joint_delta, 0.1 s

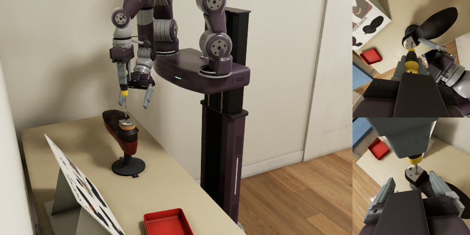R joints -40 11 47 124 0 -47 0, 341 46 278, 54 45 -71, 64 -77 0, 94. L joints -23 8 21 108 -1 44 -23, 375 58 384, 0 1 -100, -72 -69 -1, 29. Torso joints 837. Base. Camera 897 1265 795, -48 -78 -40, -85 53 -1

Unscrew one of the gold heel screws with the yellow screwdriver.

R500500499500500501500500 L497499503501500495807471 B500500500
